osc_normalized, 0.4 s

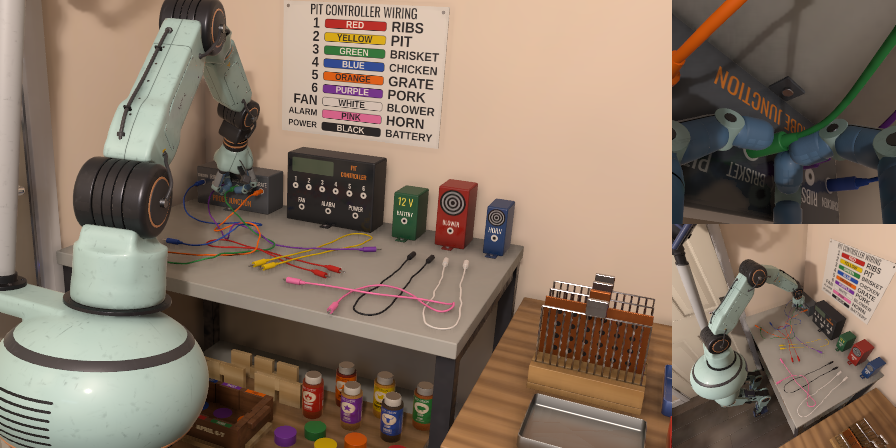R 602 220 57, 35 32 -88, -40 90 17, 8, tips 0 -16 135, 6 9 129, -6 7 131. Base. Camera -883 -748 529, 87 39 -30, 42 -91 4

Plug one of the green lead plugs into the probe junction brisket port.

[-0.080, -0.007, -0.006, 0.000, 0.000, 0.000, 0.67, 0.000, -0.127, 0.054, 0.124, 0.090, 0.067, -0.132, 0.079, 0.071, 0.004, 0.001, -0.001]
